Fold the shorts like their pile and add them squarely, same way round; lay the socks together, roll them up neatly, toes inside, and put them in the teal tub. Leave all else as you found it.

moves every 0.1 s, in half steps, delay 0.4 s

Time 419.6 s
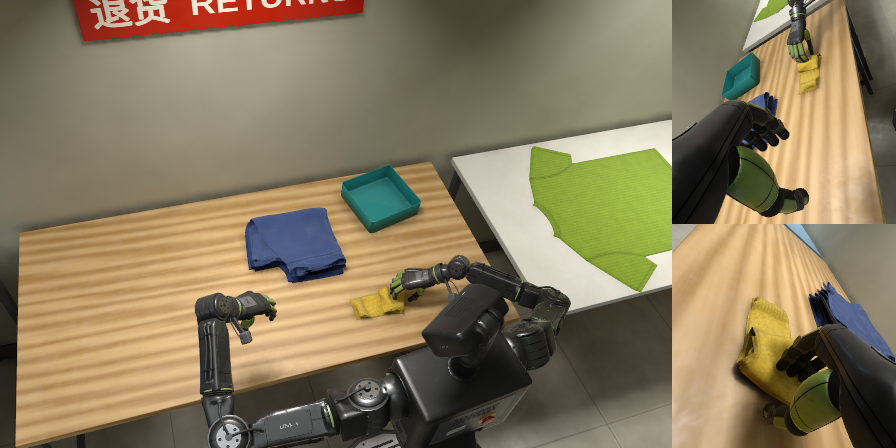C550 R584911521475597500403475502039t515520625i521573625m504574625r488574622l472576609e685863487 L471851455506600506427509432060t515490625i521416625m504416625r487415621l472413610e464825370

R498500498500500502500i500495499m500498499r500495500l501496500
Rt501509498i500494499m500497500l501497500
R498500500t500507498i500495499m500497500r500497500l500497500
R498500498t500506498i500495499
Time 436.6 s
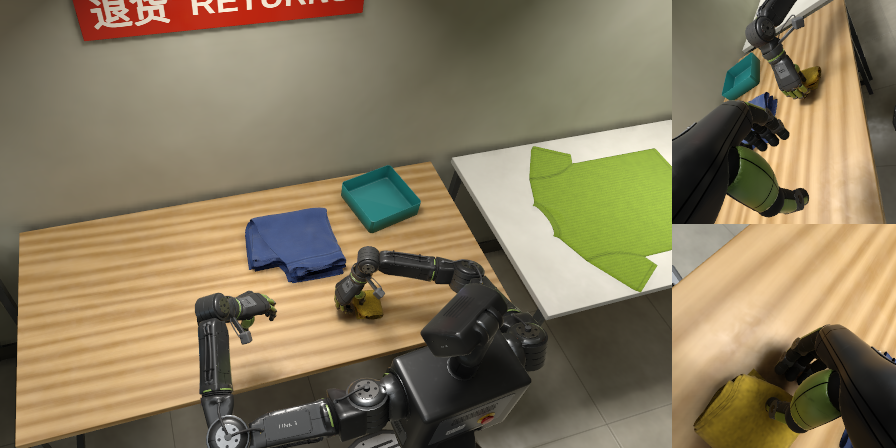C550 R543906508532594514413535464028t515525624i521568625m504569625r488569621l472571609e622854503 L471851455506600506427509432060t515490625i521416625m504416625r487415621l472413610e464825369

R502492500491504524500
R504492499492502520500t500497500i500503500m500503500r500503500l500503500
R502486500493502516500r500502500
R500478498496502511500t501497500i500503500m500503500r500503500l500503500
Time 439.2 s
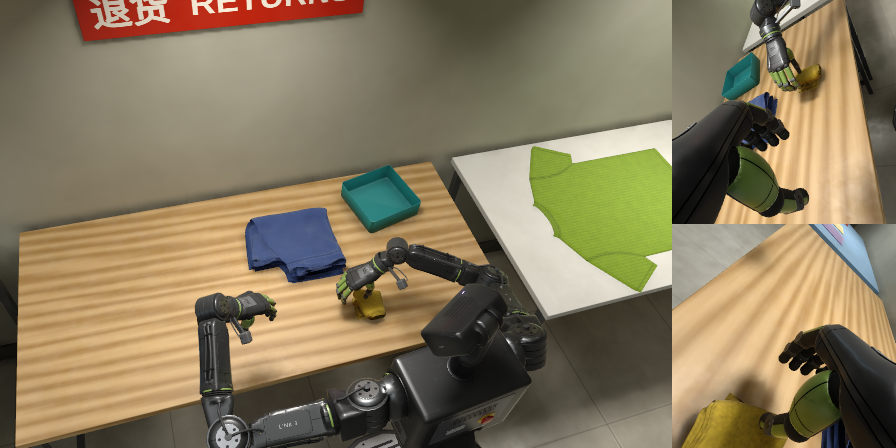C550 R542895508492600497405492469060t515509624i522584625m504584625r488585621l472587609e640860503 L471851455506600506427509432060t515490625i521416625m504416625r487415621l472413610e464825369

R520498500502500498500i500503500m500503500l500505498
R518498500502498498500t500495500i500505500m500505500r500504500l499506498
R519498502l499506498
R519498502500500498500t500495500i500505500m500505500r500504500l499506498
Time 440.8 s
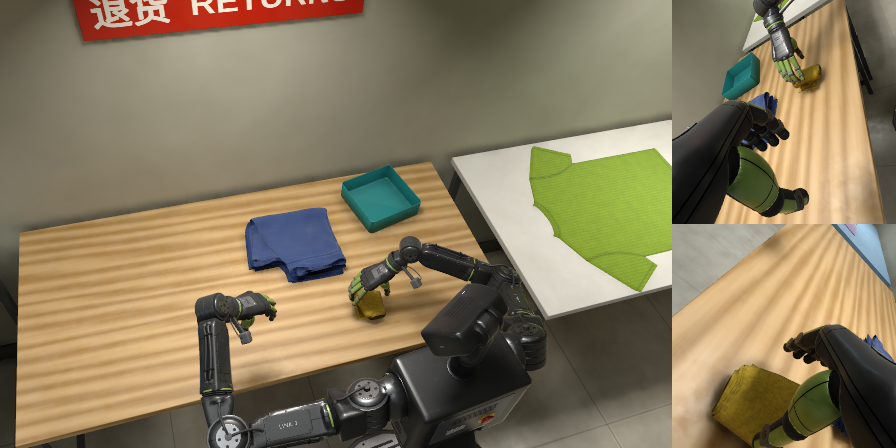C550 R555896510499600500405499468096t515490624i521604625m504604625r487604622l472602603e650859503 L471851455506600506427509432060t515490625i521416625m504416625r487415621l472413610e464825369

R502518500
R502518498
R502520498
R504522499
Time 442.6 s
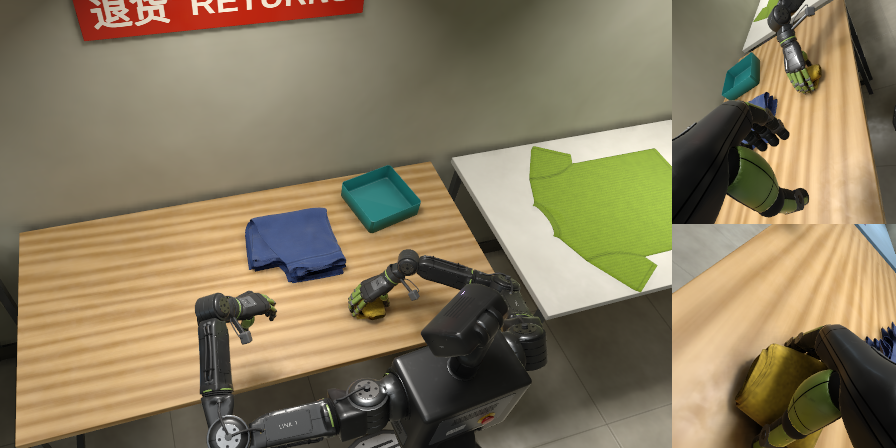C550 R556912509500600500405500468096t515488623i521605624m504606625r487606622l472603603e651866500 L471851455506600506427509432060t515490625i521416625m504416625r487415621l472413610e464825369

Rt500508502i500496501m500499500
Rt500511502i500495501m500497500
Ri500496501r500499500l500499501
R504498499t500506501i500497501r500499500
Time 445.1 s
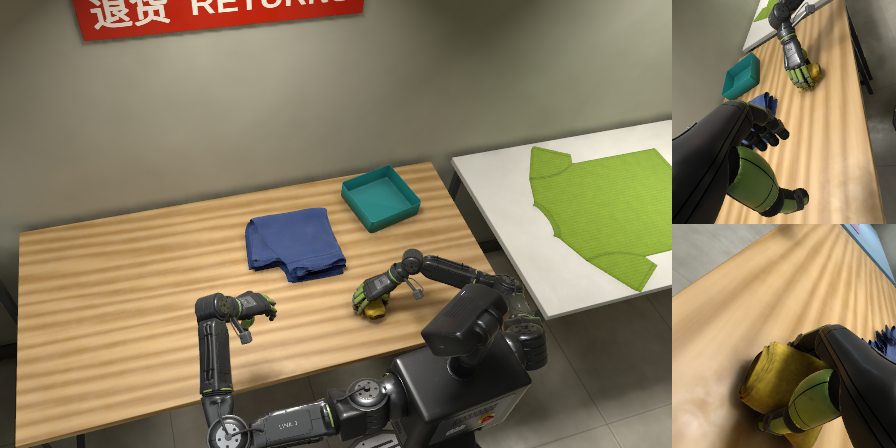C550 R558911510496600499406496467072t516508627i521593627m504597626r488595622l472595606e654866499 L471851455506600506427509432060t515490625i521416625m504416625r487415621l472413610e464825369

R502492500
R502492498500500502500
R502494498
hold
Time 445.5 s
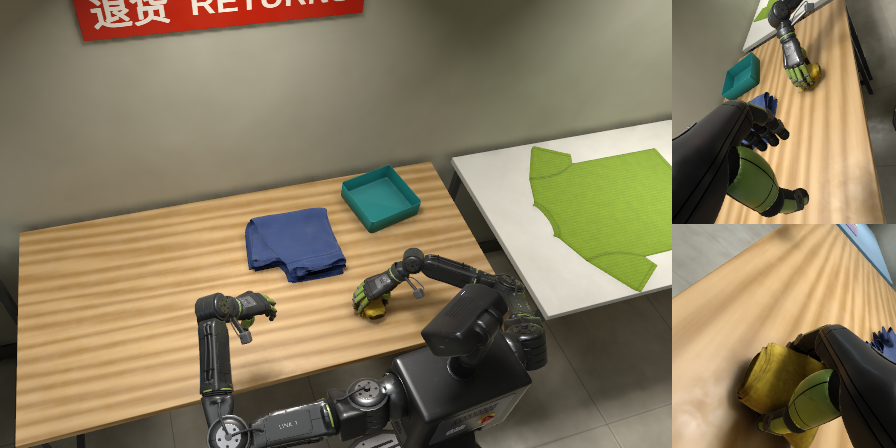C550 R558909510494600499406494467072t516508627i521593627m504597626r488595622l472595606e654866499 L471851455506600506427509432060t515490625i521416625m504416625r487415621l472413610e464825369

hold
hold
hold
R502496500498500500500t500509499i500496500m500498500
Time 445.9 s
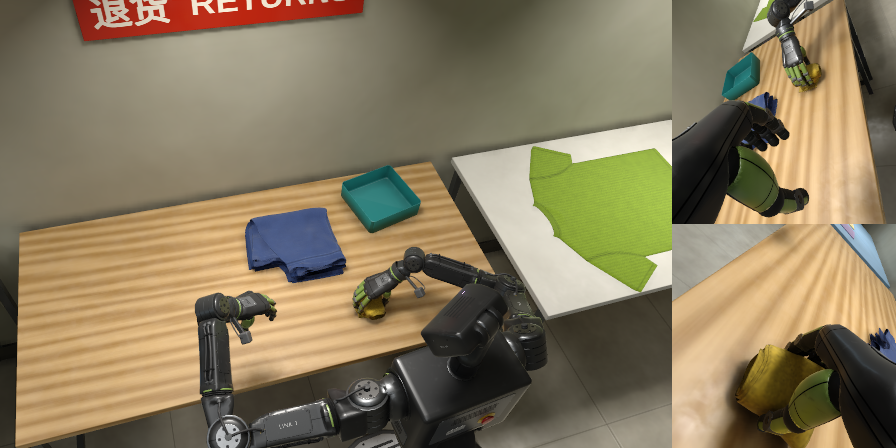C550 R558908510493600498406493467072t516508627i521593627m504597626r488595622l472595606e654866499 L471851455506600506427509432060t515490625i521416625m504416625r487415621l472413610e464825369

Rt500517499i500491500m500496500
R502496500t500516498i500491500m500495500r500499500l500499501
Rt501513497i500491499m500493499r500495500l500496502
R502496500t501518494i500483497m500483499r500486500l500487503
R502494500i500484497m500484499r500484500l500485502
Rt501514496i500485497m500484499r500483500l500484500
R503496497t500504499i500492499r500487500l500488500
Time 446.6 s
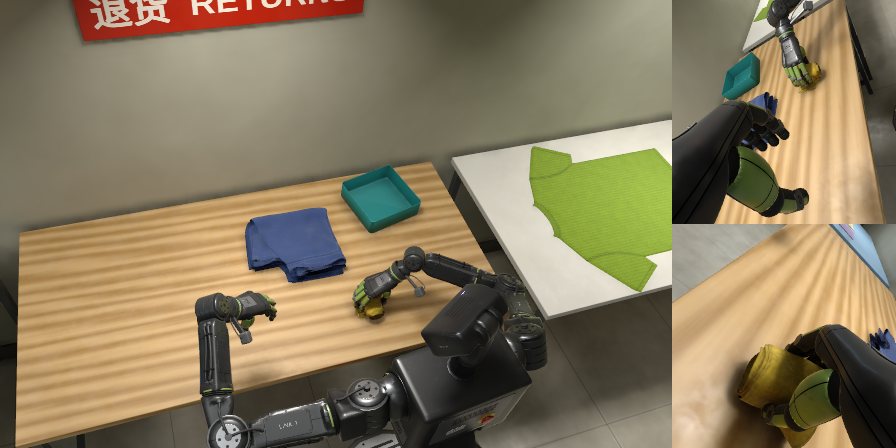C550 R558908510493600497406493467053t516521626i521585627m504593626r488594622l472595607e654866499 L471851455506600506427509432060t515490625i521416625m504416625r487415621l472413610e464825369

Rt500499501i500496500r500490500l500491500
R502496500t499497501m500497500r500493500l500493500
R502496500t499497501i500498500r500495500
R502496500t499497501i500499500m500499501l500497500
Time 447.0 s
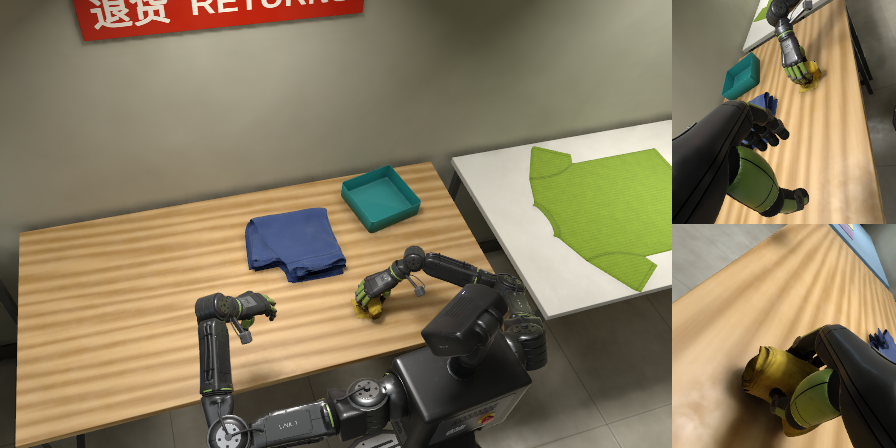C550 R558907510493600497406493467021t516536621i521569624m504575625r488577622l472578609e654865499 L471851455506600506427509432060t515490625i521416625m504416625r487415621l472413610e464825369

R502496500t500498501r500498500
Rt500498501r500498500l500498500
R502496500m500499500
R502494498
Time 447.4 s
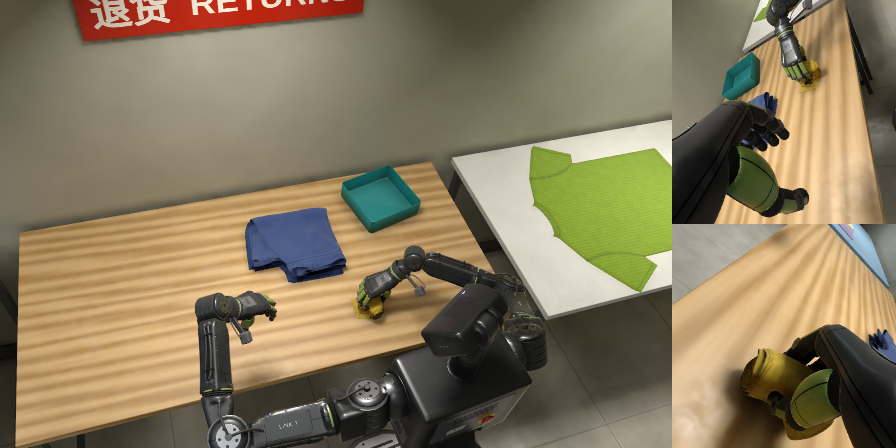C550 R558907510493600497406493467022t516532623i521568625m504570624r488567622l472568609e654865499 L471851455506600506427509432060t515490625i521416625m504416625r487415621l472413610e464825369

Rr500499500l500499500
hold
hold
hold
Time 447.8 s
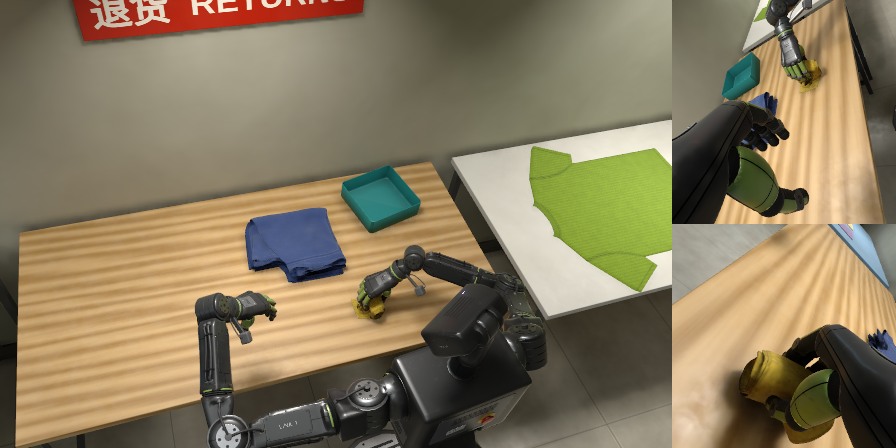C550 R558907510493600497406493467026t515528624i521568625m504570625r488564622l472566609e654865499 L471851455506600506427509432060t515490625i521416625m504416625r487415621l472413610e464825369

hold
Rt500504499i500497500m500498500
Rt500508498i500496499
R502496500500502500500t500509498i500495499m500497499r500499500
R502494500l500499500
R502492500
R502492500t500504499r500499500
R502492500t500503499m500499500
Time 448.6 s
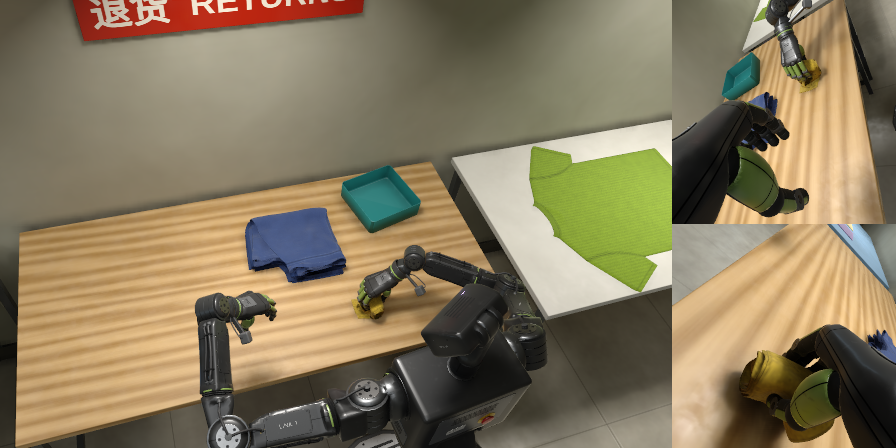C550 R558906510493600497406493467022t515530624i521566625m504568625r488564622l472565609e654865499 L471851455506600506427509432060t515490625i521416625m504416625r487415621l472413610e464825369

R502490500t500502500i500498500r500498500l500499500
R502486500
R502484500t500502500
R504480499500502500500t500501500
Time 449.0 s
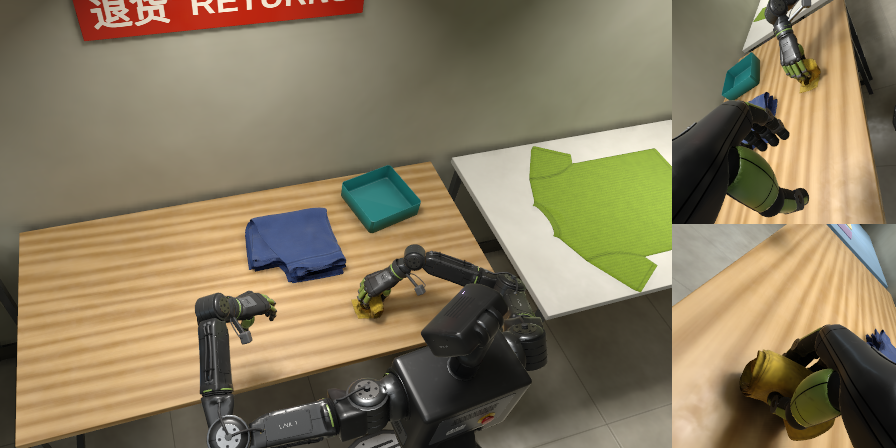C550 R558905510494600498406493468019t515532623i521565625m504567625r488563622l472564609e654865500 L471851455506600506427509432060t515490625i521416625m504416625r487415621l472413610e464825369

R504476499l500499500e502484508
R502474500t500501500
R502474500t500501500i500499500
R502474500500500498500t500501500r500499499
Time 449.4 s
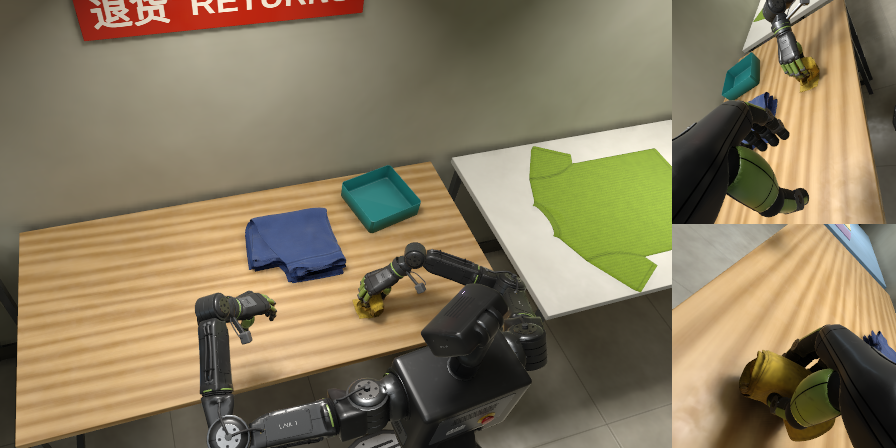C550 R558902510494600497405493468020t515531624i521566625m504567625r488562622l472563609e654864500 L471851455506600506427509432060t515490625i521416625m504416625r487415621l472413610e464825369

R502474500502502498500
R502476500
R502476502r500499500
R502476502500502500500m500499501
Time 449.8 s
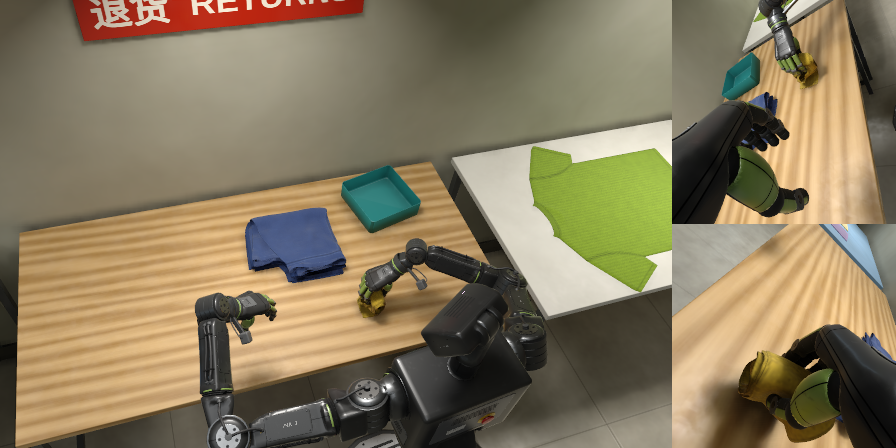C550 R558897510494600498405493469022t515529625i521566625m504566625r488561622l472563609e655861502 L471851455506600506427509432060t515490625i521416625m504416625r487415621l472413610e464825369

R502478502t500501500
R502480502500502500500
R503478503500504498500i500498500r500499500l501499500
R503478505
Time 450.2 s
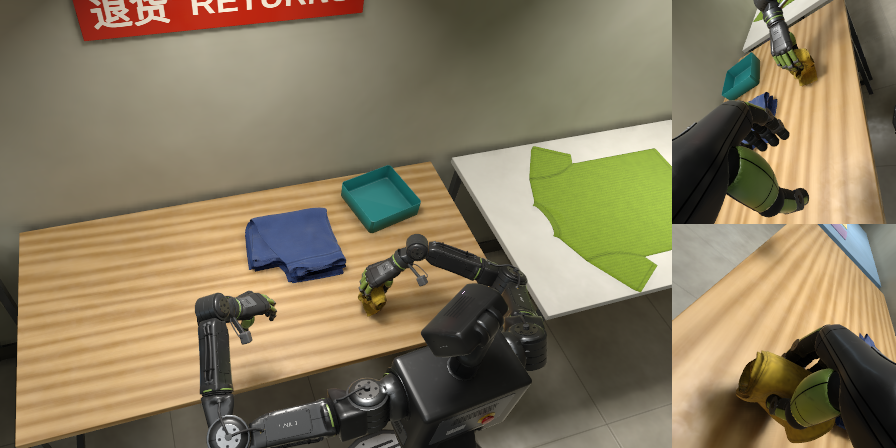C550 R558892511495600498405495470022t515529625i521566626m504566625r488561621l472562609e654858503 L471851455506600506427509432060t515490625i521416625m504416625r487415621l472413610e464825369

R503478505500504500500t500503499
R503480505500504500500i500498499m500499499r500499500l500499500
R504478507502504500500
R504478507500504500500
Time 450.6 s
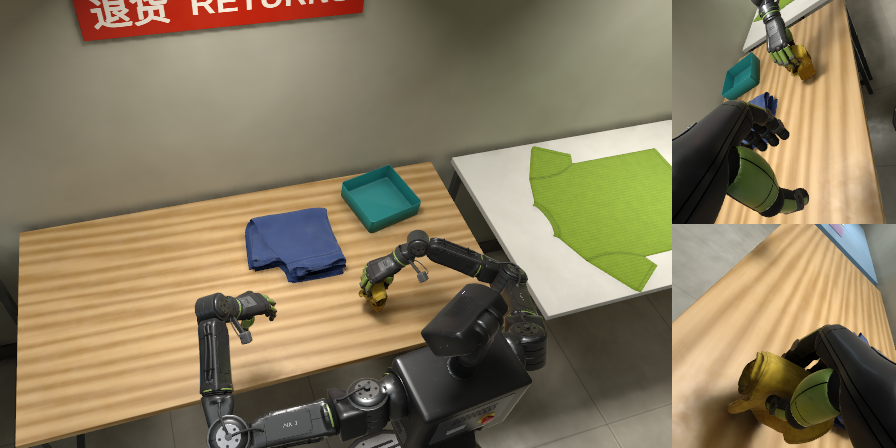C550 R558888511496600498404496472022t515528625i521566626m504566626r487560622l472562609e654856504 L471851455506600506427509432060t515490625i521416625m504416625r487415621l472413610e464825369

R503480505500504500500i500498500
R503488503
hold
hold
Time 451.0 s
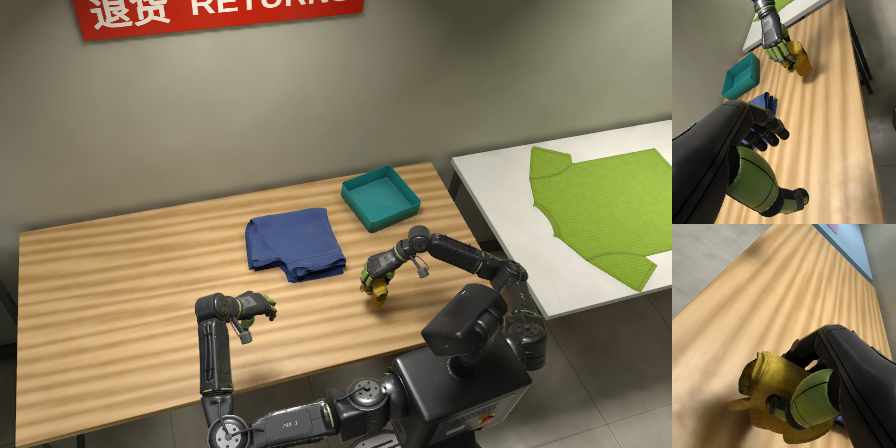C550 R558884513496600499403496475021t515529625i521565625m504565625r487560622l473561609e653854505 L471851455506600506427509432060t515490625i521416625m504416625r487415621l472413610e464825369

hold
hold
hold
hold
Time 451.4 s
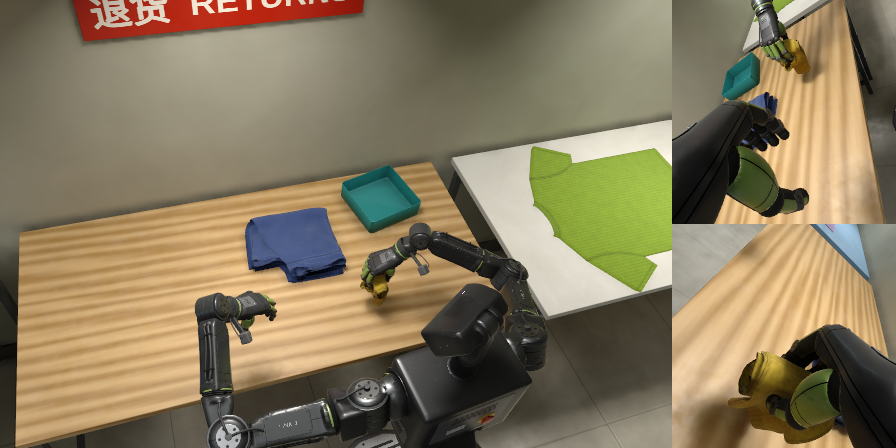C550 R558882514496600499403496476021t515529624i521565626m504565625r487560622l473561609e653853505 L471851455506600506427509432060t515490625i521416625m504416625r487415621l472413610e464825369

hold
hold
hold
hold
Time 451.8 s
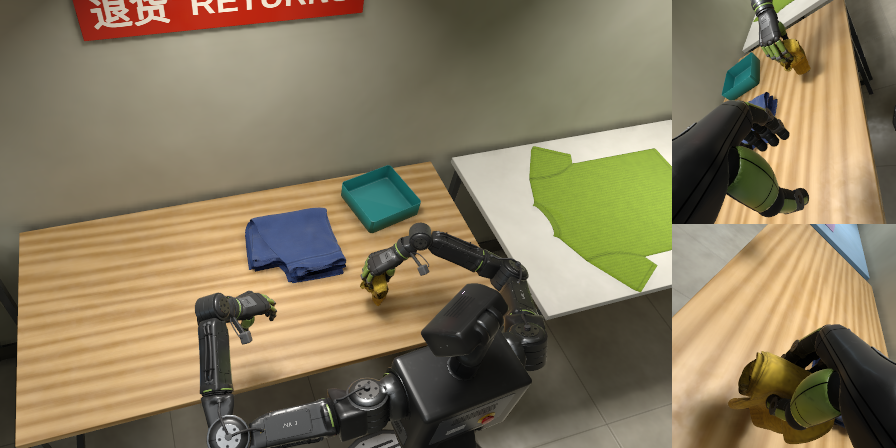C550 R558882514496600499403496476021t515529624i521565626m504565625r487560622l473561609e653853505 L471851455506600506427509432060t515490625i521416625m504416625r487415621l472413610e464825369

hold
hold
hold
hold
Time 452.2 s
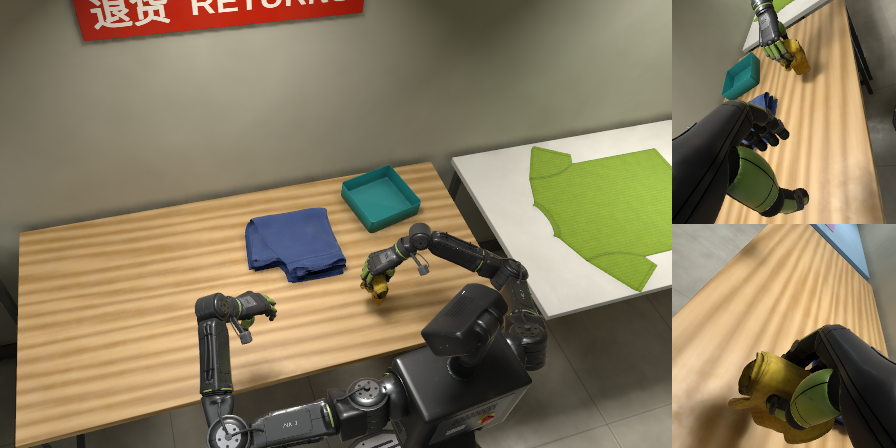C550 R558882514496600499403496476021t515529624i521565626m504565625r487560622l473561609e653853505 L471851455506600506427509432060t515490625i521416625m504416625r487415621l472413610e464825369

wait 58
R506488507500506500500
R507480515500510500500
R506476519500510500500
R507474521500512500500
R509472525500514502500
R510470528500514502500
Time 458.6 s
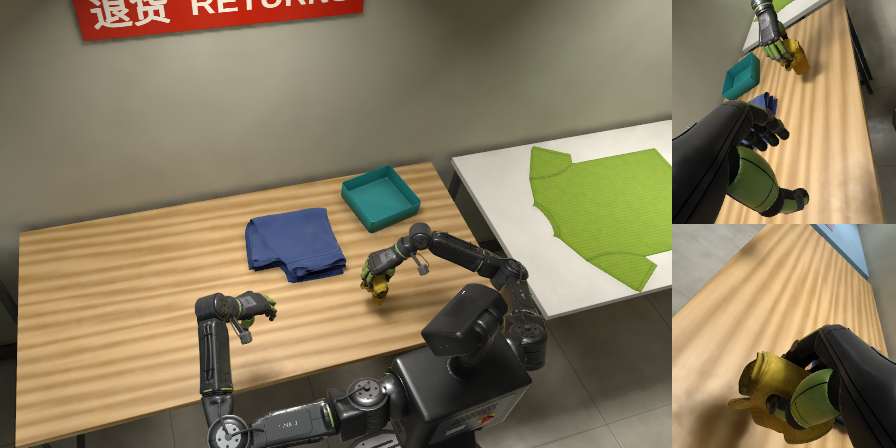C550 R558882514496600499403496476021t515529624i521565626m504565625r487560622l473561609e654853505 L471851455506600506427509432060t515490625i521416625m504416625r487415621l472413610e464825369

R509470531500516502500
R509470533500516500500
R512474534500518500500
R510476537502520502500
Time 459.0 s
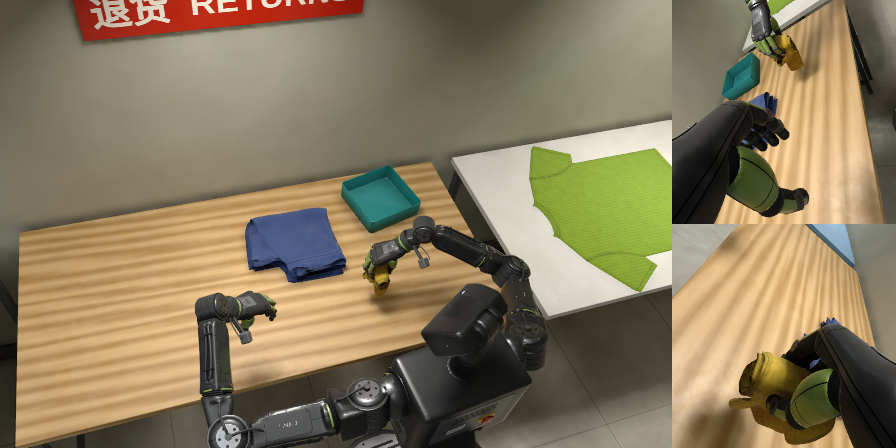C550 R559876519496600499401496487021t515529624i521565626m504565625r487560622l473561609e654850506 L471851455506600506427509432060t515490625i521416625m504416625r487415621l472413610e464825369

R511482541502520502500
R511486543500520502500
R512488545500520502500
R512490546500522502500
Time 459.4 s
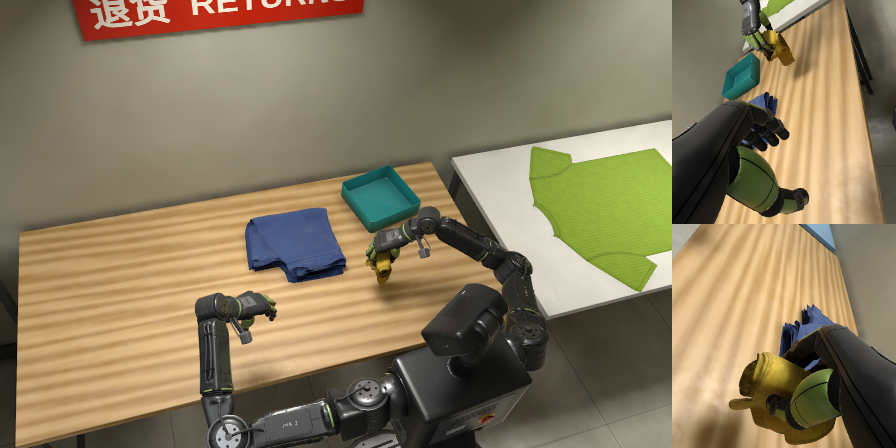C550 R561871526495600499400495497021t515529624i521565626m504565625r487560622l473561609e655847507 L471851455506600506427509432060t515490625i521416625m504416625r487415621l472413610e464825369

R511492549500522502500
R511492549502522500500
R511490549502522500500e497482505
R511492549500522502500
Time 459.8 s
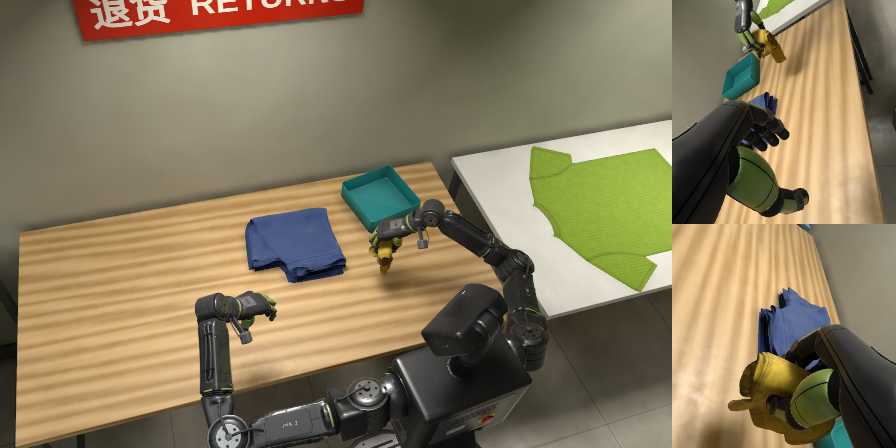C550 R563868535495600501401494513021t515529624i521565626m504565625r487560622l473561609e656845507 L471851455506600506427509432060t515490625i521416625m504416625r487415621l472413610e464825369

R513494548500522502500
R511494549502520502500
R511494549502520502500
R510494547500520502500
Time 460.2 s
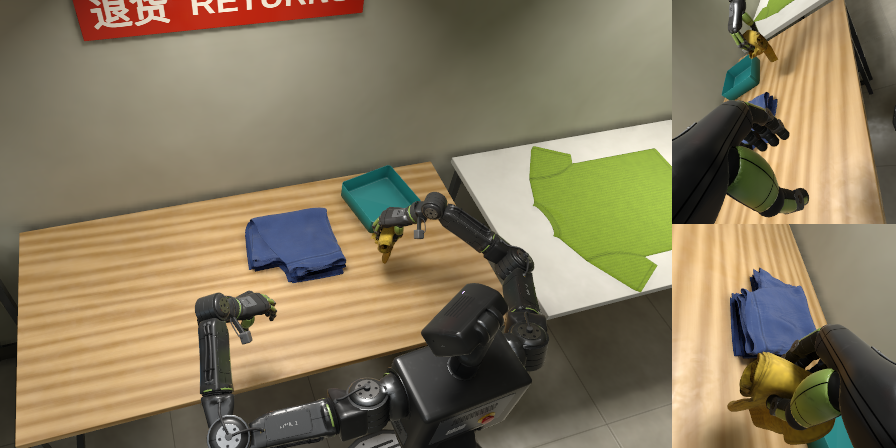C550 R565866548494600502405494531021t515529624i521565626m504565625r487560622l473561609e655842508 L471851455506600506427509432060t515490625i521416625m504416625r487415621l472413610e464825369

R510494545502518502500
R509494543502518502500
R509496541500516500500
R508496539500516500500
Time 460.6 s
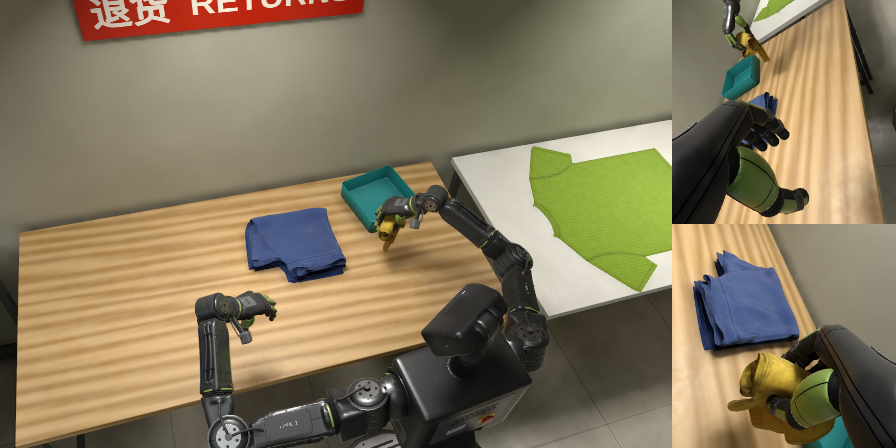C550 R567865559494600503411493546021t515529624i521565626m504565625r487560622l473561609e653841509 L471851455506600506427509432060t515490625i521416625m504416625r487415621l472413610e464825369

R506498538502514502500
R508498535502514502500
R506496529500512500500
R507496525500510500500
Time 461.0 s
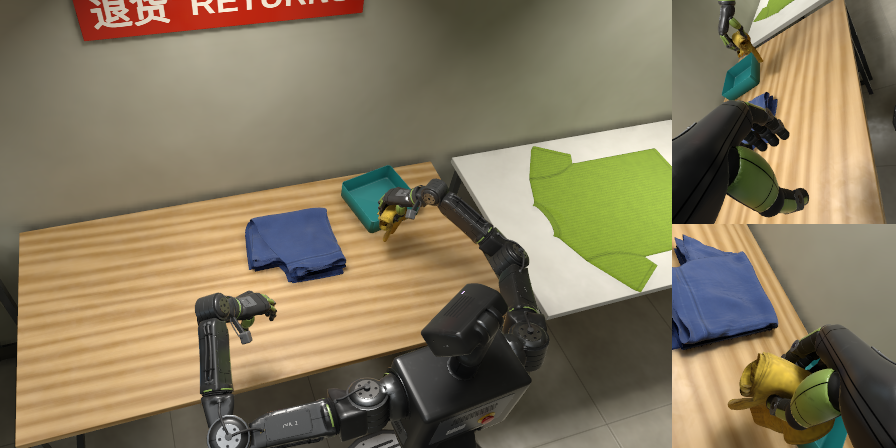C550 R568864568493600505418492556021t515529624i521565626m504565625r487560622l473561609e650839510 L471851456506600506427509432060t515490625i521416625m504416625r487415621l472413610e464825369

R505498513
hold
hold
hold
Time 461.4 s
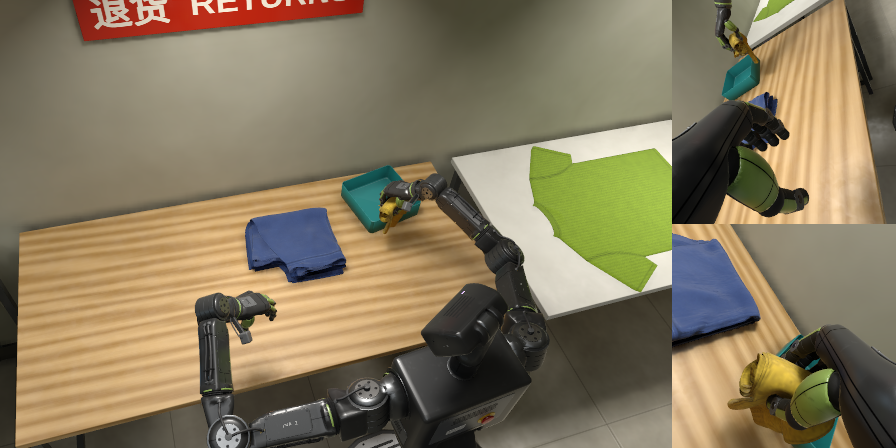C550 R569864577494600505425492565021t515529624i521565626m504565625r487560622l473561609e646837510 L471851456506600506427509432060t515490625i521416625m504416625r487415621l472413610e464825369

R504498499
hold
hold
R506498499 B500500501
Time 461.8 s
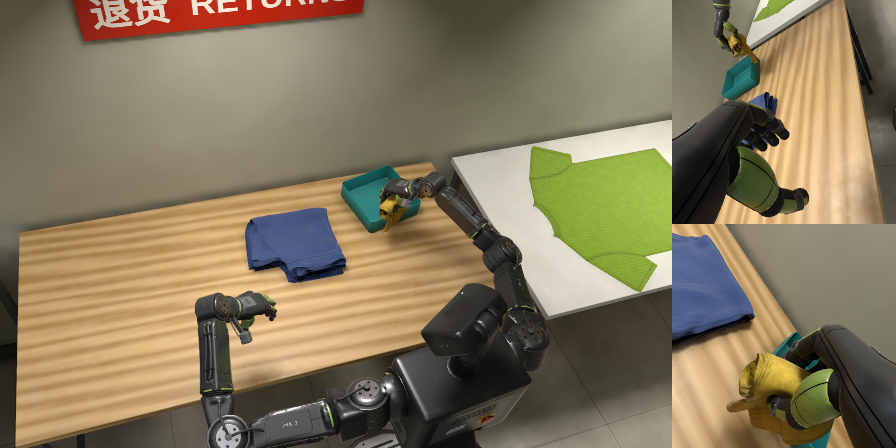C550 R569864579494600506426492567021t515529624i521565626m504565625r487560622l473561609e645837510 L471851455506600506427509432060t515490625i521416625m504416625r487415621l472413610e464825369

R512498497500502500500 B501499503
R515496495 B502499505
R520498496500504502500 B503498507
R523498495 B503498509
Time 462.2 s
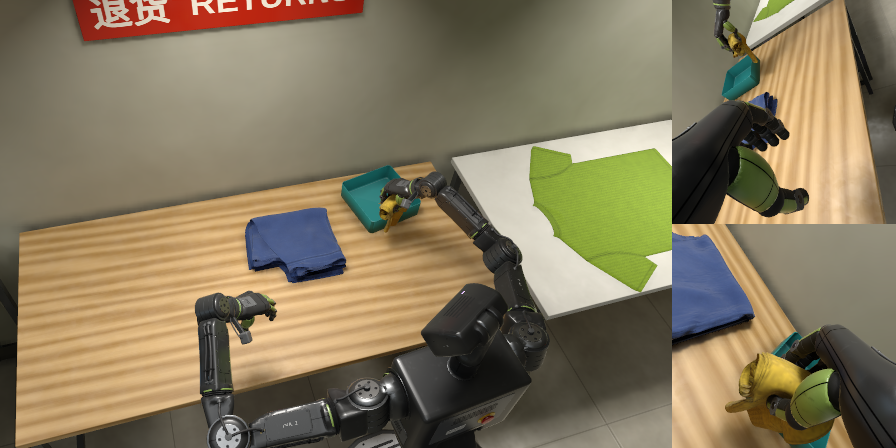C550 R569864579494600506426492567021t515529624i521565626m504565625r487560622l473561609e645837510 L471851455506600506427509432060t515490625i521416625m504416625r487415621l472413610e464825369

R527498494500504500500 B504498510
R531498491500506500500 B505497511
R533498491500506500500 B505497513
R539498492500506500500 B505497515
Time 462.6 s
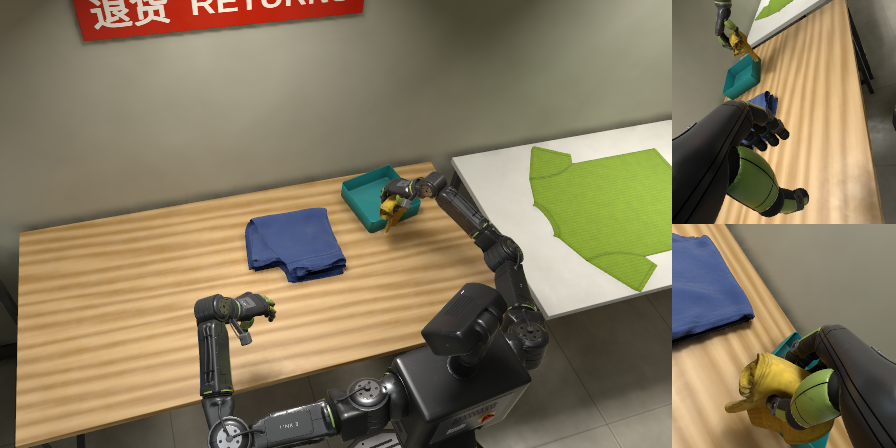C550 R570864579494600506427491567021t515529624i521565626m504565625r487560622l473561609e646837512 L471851455506600506428509431060t515490625i521416625m504416625r487415621l472413610e465825368

R543498491500506500500 B506496516
R545498488500508500500 B507496518
R547498490498508500500e543498493 B507496519
R549498489498508500500 B507495520
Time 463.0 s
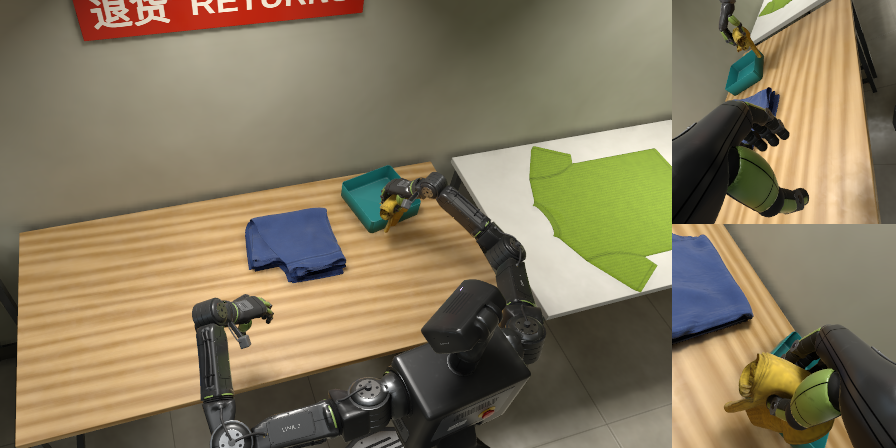C550 R570864579493600506427491567021t515529624i521565626m504565625r487560622l473561609e649839515 L469851453506600506431509429060t515490625i521416625m504416625r487415621l472413610e466825366

R550496487500508500500 B508495520
R554498486500508500500 B508495521
R557498488500510500500 B508495522
R556498486500510500500 B509495523
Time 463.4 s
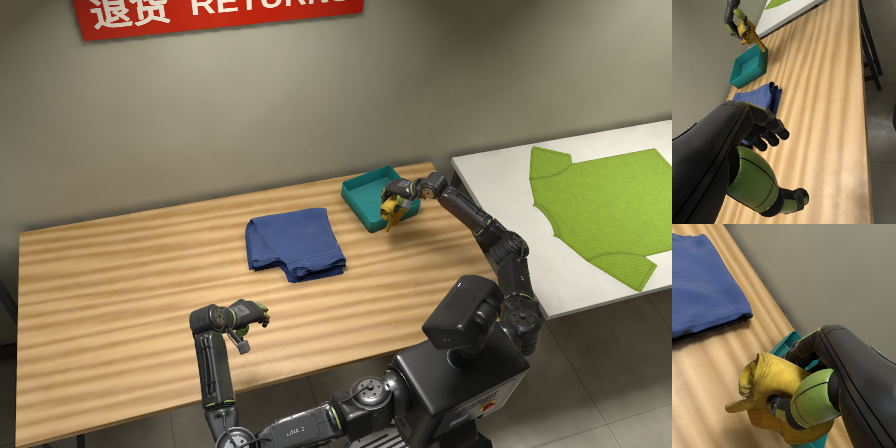C550 R570864579494600506427491568021t515529624i521565626m504565625r487560622l473561609e653839520 L467851449506600506434509425060t515490625i521416625m504416625r487415621l472413610e469825362

R558498485500510500500 B509495524
R558500485498510500500 B509495524
R558500485498510500500 B509494524
R558496485500510500500 B509494524
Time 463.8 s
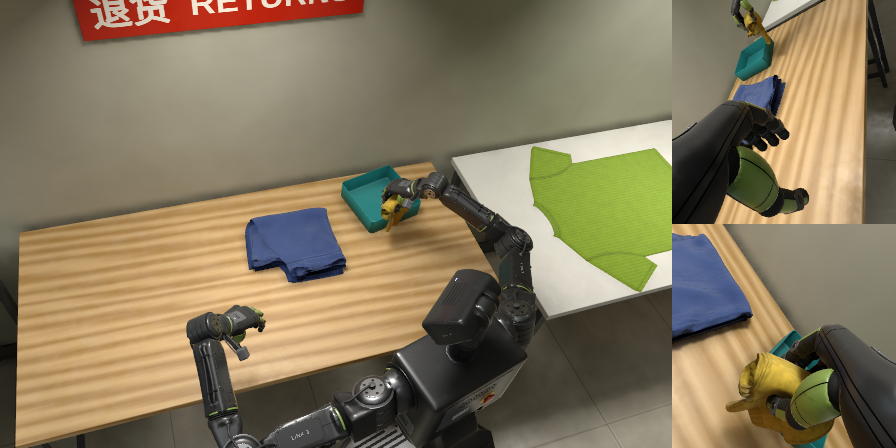C550 R571864579493600506427491568021t515529624i521565626m504565625r487560622l473561609e657840525 L465851445505600507439509421060t515490625i521416625m504416625r487415621l472413610e472825358

R558498485500508498500 B509494524
R558498485500508500500 B509495524
R556498486500510500500 B509495523
R556498486500510500500 B509495523
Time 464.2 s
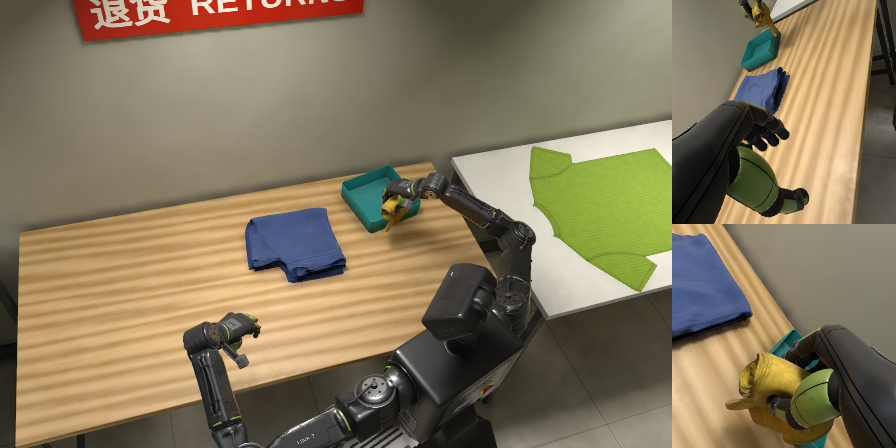C550 R571864579493600506427491568021t515529624i521565626m504565625r487560622l473561609e660840531 L463851440505600507445509417060t515490625i521416625m504416625r487415621l472413610e476825354

R554498486500510500500 B508495522
R552498487498508500500 B508495522
R550498487498508500500 B508495521
R548498487500508500500 B508495520
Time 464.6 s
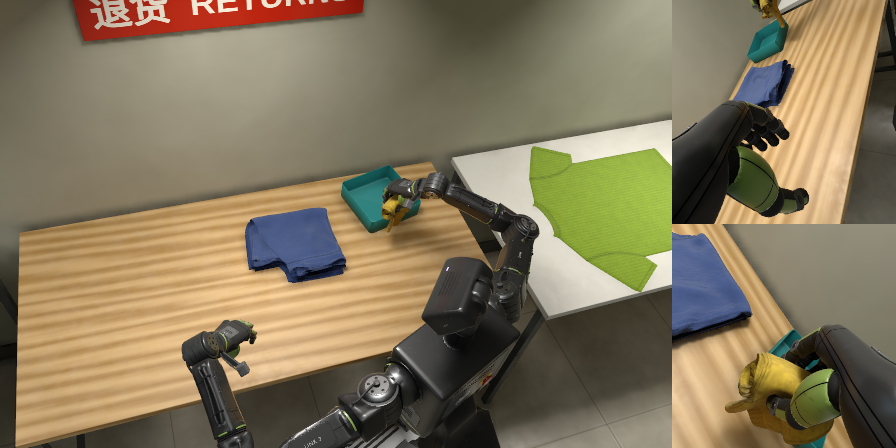C550 R572864579493600506427491568021t515529624i521565626m504565625r487560622l473561609e663838536 L462851435504600507452509413060t515490625i521416625m504416625r487415621l472413610e481825350

R545498488500508498500 B507496518
R543496489500508498500 B506496517
R541498489500506500500 B506496516
R537498490500506500500 B506497515
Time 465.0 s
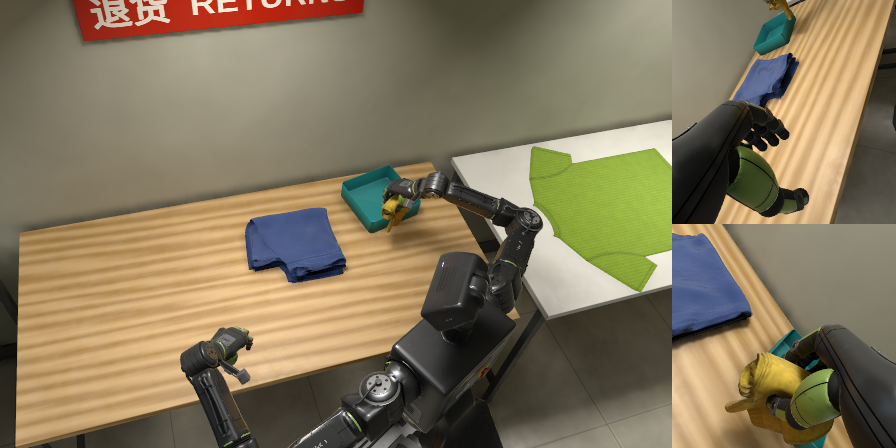C550 R572864579493600506427491568021t515529624i521565626m504565625r487560622l473561609e666834540 L460851430504600508458509410060t515490625i521416625m504416625r487415621l472413610e485825347

R533498493500506500500 B505497514
R527498492500504500500 B504497512
R525498493500504500500 B504497510
R523498493500504500500 B503498508
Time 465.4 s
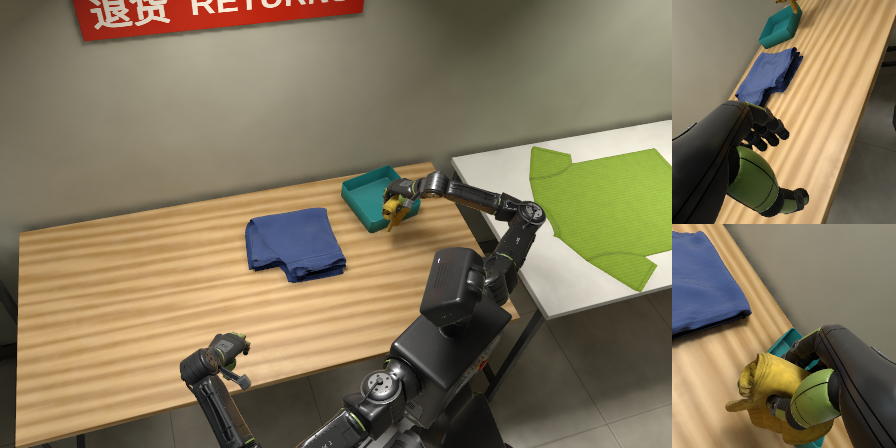C550 R572864579494600506427491568021t515529624i521565626m504565625r487560622l473561609e667830543 L459851426503600508463509408060t515490625i521416625m504416625r487415621l472413610e489825345

R518498496 B502499507
R514498497500502500500 B502499505
R507498496 B502499503
hold
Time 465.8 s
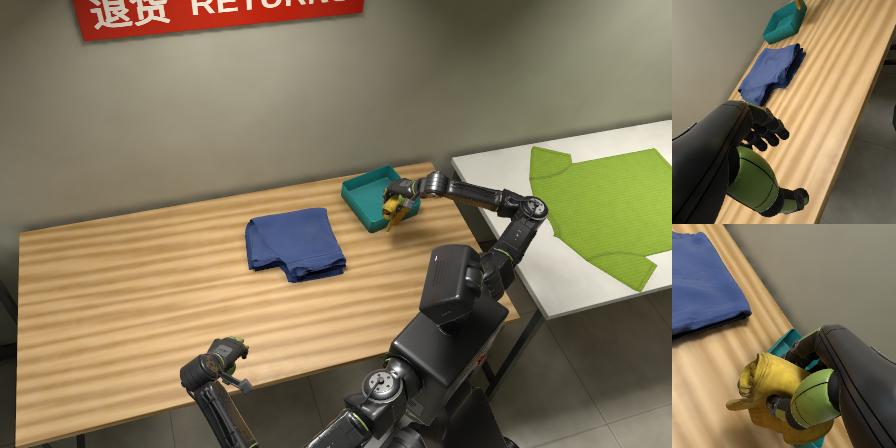C550 R572864579494600506427491568021t515529624i521565626m504565625r487560622l473561609e668826544 L459851423503600508466509406060t515490625i521416625m504416625r487415621l472413610e491825343

R502498500
hold
hold
R502498500
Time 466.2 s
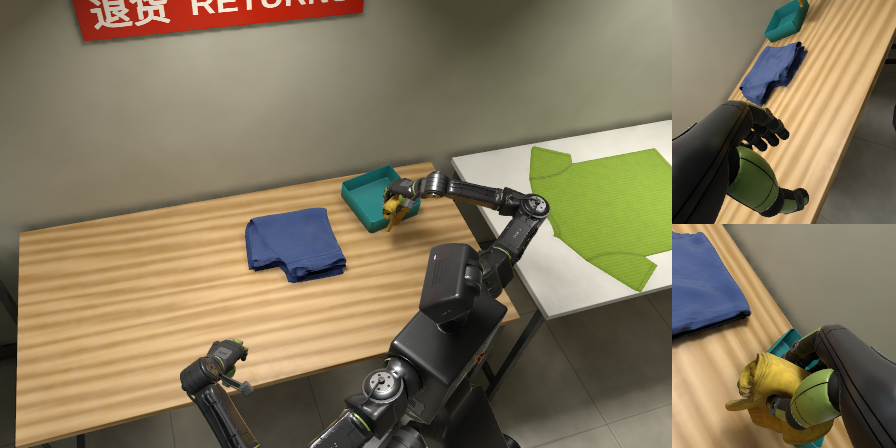C550 R572864579494600506427491568021t515529624i521565626m504565625r487560622l473561609e668824545 L459851422503600508468509406060t515490625i521416625m504416625r487415621l472413610e493825342

hold
hold
hold
hold
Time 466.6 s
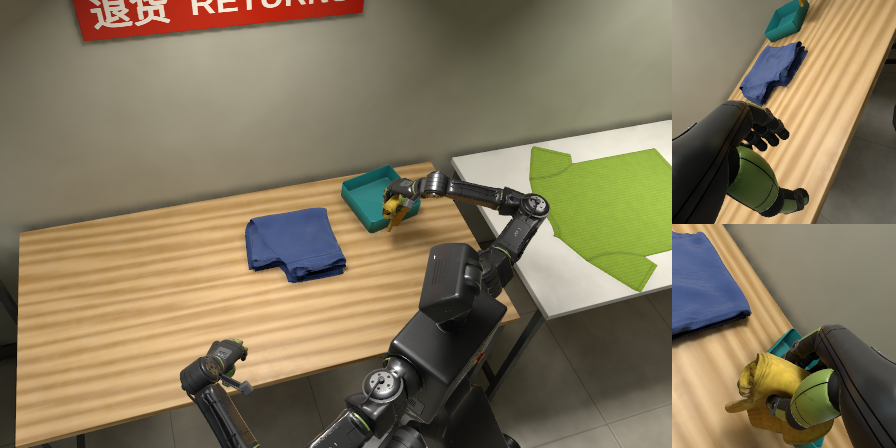C550 R572864579494600506427491568021t515529624i521565626m504565625r487560622l473561609e668824545 L459851422503600508468508406060t515490625i521416625m504416625r487415621l472413610e493825342

hold
hold
hold
hold
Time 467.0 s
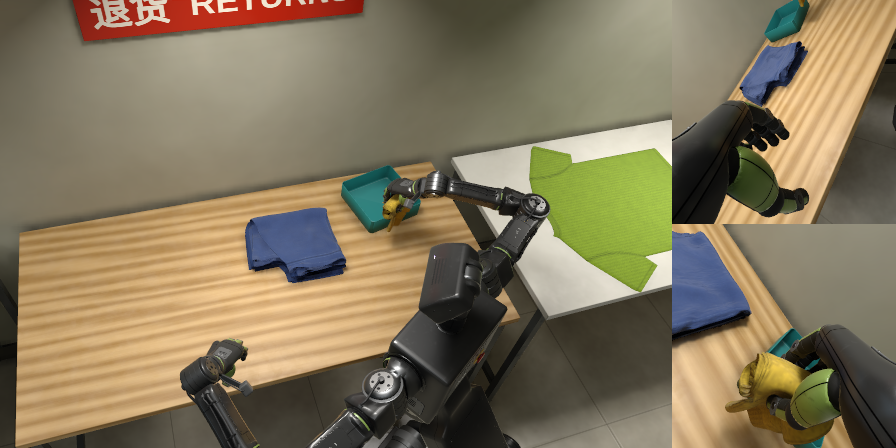C550 R572864579494600506427491568021t515529624i521565626m504565625r487560622l473561609e668824544 L459851422503600508468508406060t515490625i521416625m504416625r487415621l472413610e492825342

hold
hold
R506498517500502500500
R510498535500506500500
